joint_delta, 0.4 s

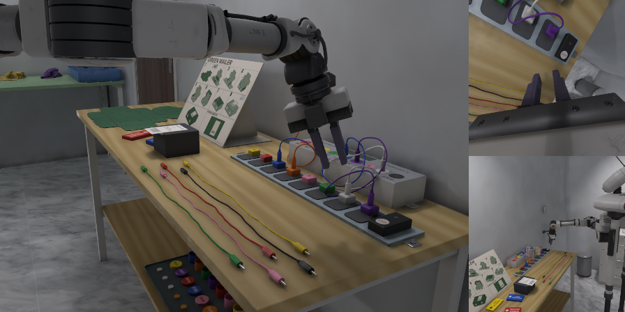R joints 53 91 -94 90 74 -76 -20, 865 -108 139, 32 -13 -94, 80 -49 34, 22. Torso joints 685. Base. Camera 536 -773 368, 20 93 -30, 98 -21 0

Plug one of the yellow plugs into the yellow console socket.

R484549446541498438425500 T497 B500500500
